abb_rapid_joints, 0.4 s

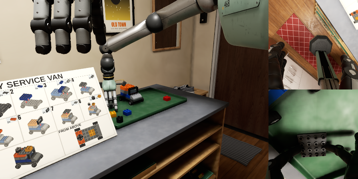R joints 70 47 -95 54 -66 1 -10, 588 -477 16, 0 2 -100, -30 95 2, 51, tips 0 -36 134, 23 95 135, 0 33 136, -23 94 136. L joints 142 44 -121 126 -74 32 -103, 438 205 393, 0 0 -100, 0 -100 0, 126, tips 0 76 145, 23 -74 147, 0 -74 147, -23 -74 147. Torso joints 882. Base. Camera 339 474 397, 11 -95 -29, -99 -10 -4
T_ROB_R: MoveAbsJ [70.2,47.3,-94.6,53.8,-65.7,0.9,-10.5], vmax, fine, tool0;
T_ROB_R: g_MoveTo 51.2;
T_ROB_R: Set_thumb [0.0,-35.7,134.3];
T_ROB_R: Set_index [23.0,95.0,135.1];
T_ROB_R: Set_middle [0.0,33.3,136.3];
T_ROB_R: Set_ring [-23.0,94.1,135.6];
T_ROB_L: MoveAbsJ [141.6,44.3,-121.5,126.5,-74.3,31.7,-103.2], vmax, fine, tool0;
T_ROB_L: g_MoveTo 126.1;
T_ROB_L: Set_thumb [0.0,75.8,144.9];
T_ROB_L: Set_index [23.0,-74.1,146.5];
T_ROB_L: Set_middle [0.0,-74.1,146.5];
T_ROB_L: Set_ring [-23.0,-74.1,146.5];
Set_torso [881.7];
Set_base [0.0,0.0,0.0];

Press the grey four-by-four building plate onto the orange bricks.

T_ROB_R: MoveAbsJ [74.8,50.6,-95.8,60.0,-69.1,0.9,-7.5], vmax, fine, tool0;
T_ROB_R: g_MoveTo 35.9;
T_ROB_R: Set_thumb [0.0,-27.7,131.3];
T_ROB_R: Set_index [23.0,87.9,139.8];
T_ROB_R: Set_middle [0.0,21.2,132.3];
T_ROB_R: Set_ring [-23.0,88.4,139.9];
T_ROB_L: MoveAbsJ [141.7,44.4,-121.4,126.6,-74.3,31.7,-103.2], vmax, fine, tool0;
Set_base [0.1,0.1,0.0];
